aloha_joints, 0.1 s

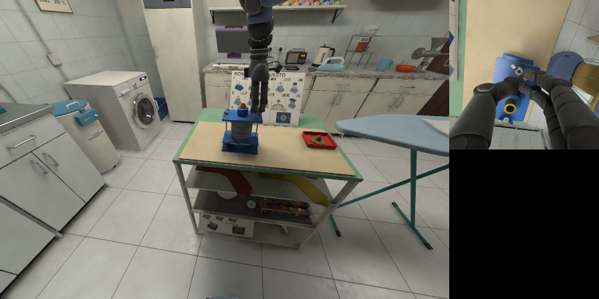R joints 140 15 -126 98 -71 47 -27, 726 -60 209, -6 -7 -100, -98 -17 7, 0, tips 0 -9 175, 15 6 177, -15 0 175. Torso joints 458. Base. Camera 141 6 465, 77 8 -63, 11 -99 0
[2.445, 0.263, -2.200, 1.714, -1.232, 0.815, -0.466, 0.00, 0.000, -0.009, 0.175, 0.015, 0.006, 0.177, -0.015, 0.000, 0.175, 0.458, 0.000, 0.000, 0.000]

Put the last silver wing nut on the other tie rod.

[2.439, 0.265, -2.199, 1.718, -1.229, 0.807, -0.461, 0.00, 0.000, 0.013, 0.164, 0.015, -0.018, 0.164, -0.015, -0.015, 0.166, 0.458, 0.000, 0.000, 0.000]
